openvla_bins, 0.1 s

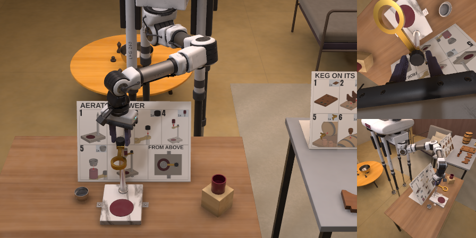R -193 71 1704, -2 81 59, -94 -22 27, 39. Base. Camera 1314, 2 -81 -59

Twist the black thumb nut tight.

128 128 128 129 95 104 91 128 128 128
